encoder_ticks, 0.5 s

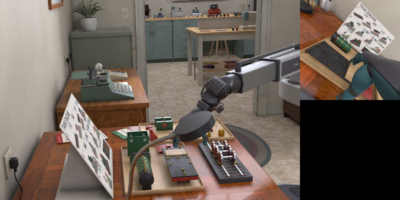R joints -31 87 234 -26 -60 46, 762 355 100, -1 0 -100, 99 -13 -1, 93, tips 15 -10 122, 24 103 119, 7 105 123, -9 31 78, -18 32 70. Torso joints 586. Base. Camera 1209 1696 659, -21 -94 -26, -97 23 -3
1695,3037,234,1757,1363,2568,93,15,-10,122,24,103,119,7,105,123,-9,31,78,-18,32,70,586,0,0,2048

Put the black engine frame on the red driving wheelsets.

1703,3022,289,1755,1385,2570,93,15,-10,122,24,103,119,6,104,123,-9,31,77,-18,33,70,586,0,0,2048
